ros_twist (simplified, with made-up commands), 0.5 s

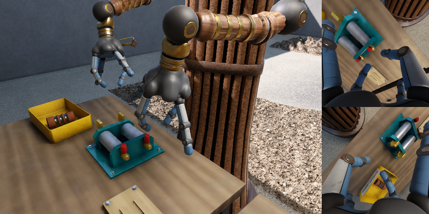R 265 -375 160, 32 25 -92, 86 -47 17, 50, tips 0 -35 179, 146 0 158, 0 35 179, -144 0 159. L 463 -92 142, -2 -22 -97, -87 49 -10, 49, tips 0 35 178, 136 0 166, 0 -34 178, -133 0 168. Base. Camera 984 136 482, -82 -34 -45, -38 93 -1

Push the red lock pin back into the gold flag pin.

right_twist: {linear: {x: -0.002, y: 0.001, z: 0.001}, angular: {x: 0.00, y: 0.00, z: 0.00}}
right_gripper: {position: 0.049}
right_thumb: {thumb_x: 0.000, thumb_y: 0.000, thumb_z: 0.000}
right_index: {index_x: 0.000, index_y: 0.000, index_z: 0.000}
right_middle: {middle_x: 0.000, middle_y: 0.000, middle_z: 0.000}
right_ring: {ring_x: 0.000, ring_y: 0.000, ring_z: 0.000}
left_twist: {linear: {x: 0.005, y: 0.110, z: 0.072}, angular: {x: -0.29, y: -0.15, z: -0.02}}
left_gripper: {position: 0.059}
left_thumb: {thumb_x: 0.000, thumb_y: 0.000, thumb_z: 0.000}
left_index: {index_x: 0.011, index_y: 0.000, index_z: -0.009}
left_middle: {middle_x: 0.000, middle_y: 0.000, middle_z: 0.000}
left_ring: {ring_x: -0.014, ring_y: 0.000, ring_z: -0.012}
cmd_vel: {linear: {x: 0.000, y: 0.000}, angular: {z: 0.000}}
